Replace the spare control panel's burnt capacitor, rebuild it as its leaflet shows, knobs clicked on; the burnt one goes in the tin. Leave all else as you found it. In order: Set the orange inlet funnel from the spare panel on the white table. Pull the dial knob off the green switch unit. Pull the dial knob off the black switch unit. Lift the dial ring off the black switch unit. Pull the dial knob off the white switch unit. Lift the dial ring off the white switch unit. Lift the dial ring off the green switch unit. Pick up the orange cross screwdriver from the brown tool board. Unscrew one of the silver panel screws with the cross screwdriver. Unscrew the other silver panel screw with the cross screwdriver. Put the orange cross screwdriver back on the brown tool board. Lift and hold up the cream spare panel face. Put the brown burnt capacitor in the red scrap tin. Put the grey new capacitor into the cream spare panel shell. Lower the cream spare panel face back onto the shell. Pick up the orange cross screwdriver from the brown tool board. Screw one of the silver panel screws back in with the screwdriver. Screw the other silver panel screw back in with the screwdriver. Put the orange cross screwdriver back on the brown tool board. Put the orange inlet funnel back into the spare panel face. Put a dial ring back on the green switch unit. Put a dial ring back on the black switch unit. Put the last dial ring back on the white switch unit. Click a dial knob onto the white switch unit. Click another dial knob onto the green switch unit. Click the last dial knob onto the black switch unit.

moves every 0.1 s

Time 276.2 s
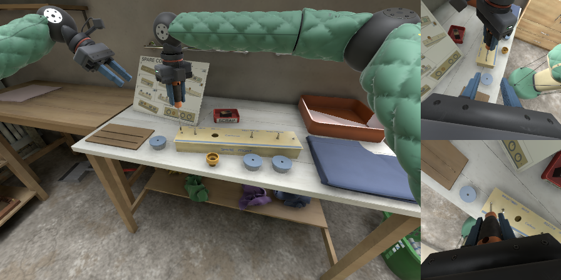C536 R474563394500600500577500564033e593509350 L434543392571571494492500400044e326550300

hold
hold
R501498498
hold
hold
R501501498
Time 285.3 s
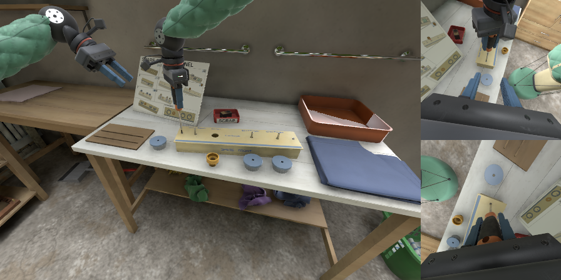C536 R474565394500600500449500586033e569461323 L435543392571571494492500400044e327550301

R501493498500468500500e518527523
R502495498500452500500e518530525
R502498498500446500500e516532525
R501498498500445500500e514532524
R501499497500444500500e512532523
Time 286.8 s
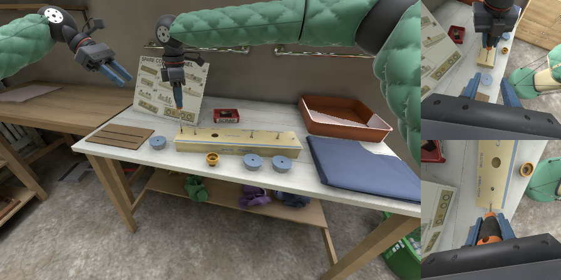C536 R475564394501600500538500408033e592500346 L434543392571571494492500400044e326550301

R500498500500444500500e498524511
R501499500500445500500e497523510
R500499500500444500500e497522509
R500499499500444501500e496522509
R500499499500443500500
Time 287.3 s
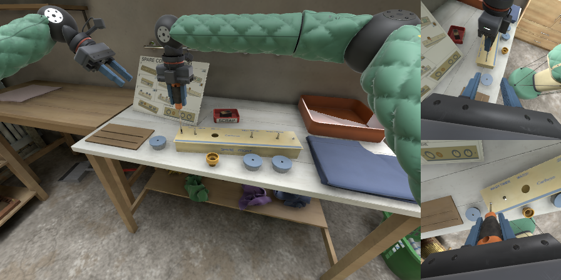C536 R475564394500600500599500485033e594510350 L434543392571571494492500400044e326550301

R500498499500443500500e496521508
R499499499500447500500
R500502499500469500500
R501505499500492500500
R502503499500521500500e495499501
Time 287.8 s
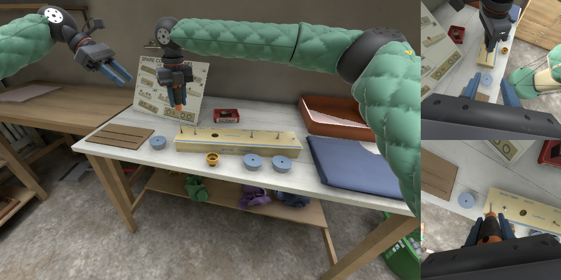C536 R474565394500600500592500539033e594517353 L434543392571571494492500400044e326550300

R502501499500543500500
R502501498500553500500e495489497
R502501498500556500500
R502501498500557499500e493487497
R501501498500558499500e492484496
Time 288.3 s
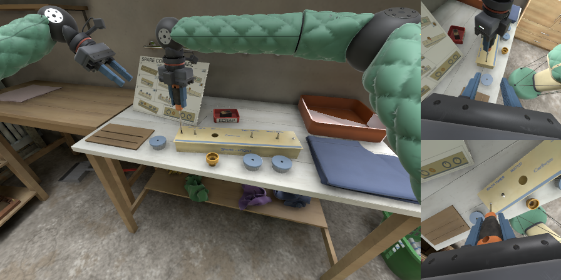C536 R475565394500600500583500444033e594509350 L434543392571571494492500400044e326550301

R501501498500558499500
R501501498500559500500e491486496
R501501498500557500500
R501501497501557499500e490484495
R501501497500559499500e488481494
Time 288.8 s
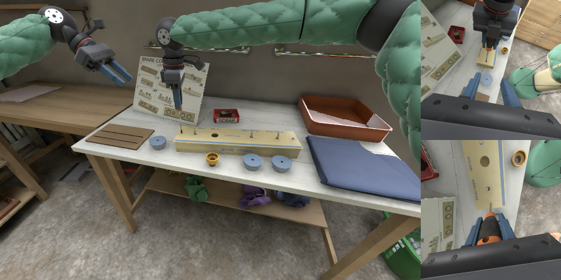C536 R475565394500600500490500400033e592499346 L434543392571571494492500400044e326550301

R501501498500559500500e487480493
R500501498500557499500
R500501498500558499500e483481493
R500501498500558499500e482479491
R500501498500558500500e481480491
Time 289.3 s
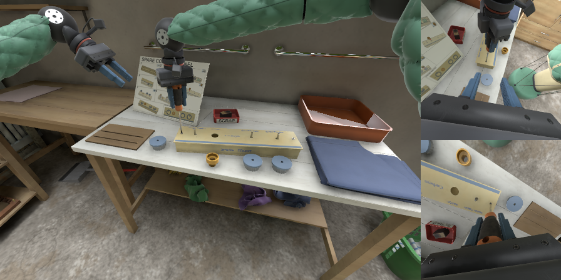C536 R474565394500600500408500462033e587485340 L434543392571571494492500400044e326550301

R500501498500556499500
R500501498500557499500e478481491
R500501499500558500500e475479489
R500501499500558500500e474479488
R500501499500558499500e471480488
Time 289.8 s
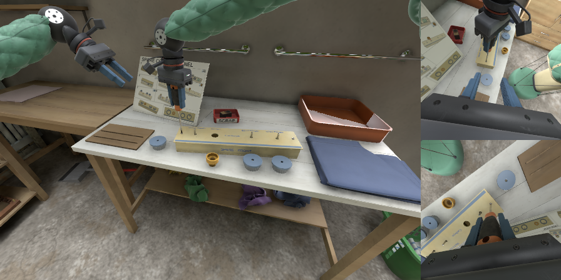C536 R474565394500600500422500563033e579472332 L434543392571571494492500400044e326550301

R500501499500555499500e471482488
R501501499500535500500
R501501499500514500500
hold
hold
